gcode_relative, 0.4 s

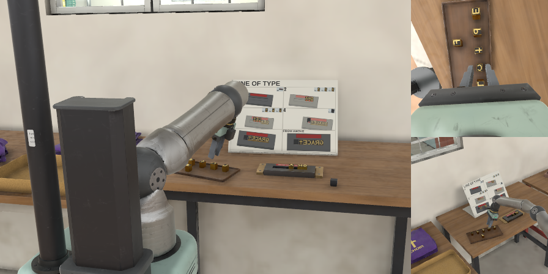R 775 13 63, 9 33 -94, 96 -27 0, 28. Base. Camera -883 -385 608, 93 24 -27, 24 -97 -3

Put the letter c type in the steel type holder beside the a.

G91 G1 X-0.2 Y0.9 Z-1.7 A-0.2 B0.2 C0.0 S28.0
